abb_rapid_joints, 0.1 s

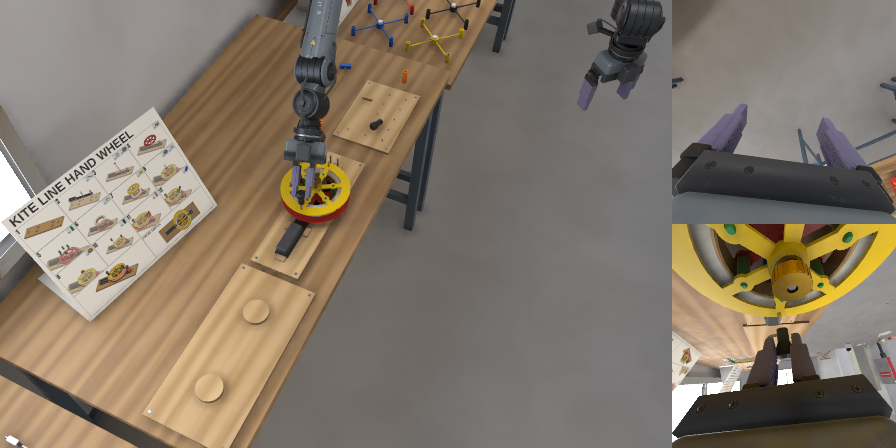R joints -12 47 -18 49 4 1 70, 339 -699 924, 61 -35 -71, 49 87 0, 21. L joints 16 -10 -31 84 0 -103 32, 463 -18 1118, 0 0 -100, 0 100 0, 94. Torso joints 744. Base. Camera 1260 -938 2097, -55 20 -81, 34 94 0
T_ROB_R: MoveAbsJ [-11.6,47.0,-18.3,49.2,3.7,0.6,69.9], vmax, fine, tool0;
T_ROB_R: g_MoveTo 21.3;
T_ROB_L: MoveAbsJ [16.2,-9.9,-30.5,84.0,-0.3,-103.0,32.2], vmax, fine, tool0;
T_ROB_L: g_MoveTo 94.0;
Set_torso [743.9];
Set_base [0.0,0.0,0.0];

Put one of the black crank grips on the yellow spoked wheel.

T_ROB_R: MoveAbsJ [-11.1,46.5,-18.6,48.2,3.9,1.1,69.6], vmax, fine, tool0;
T_ROB_R: g_MoveTo 0.0;
Set_base [0.1,0.1,0.0];
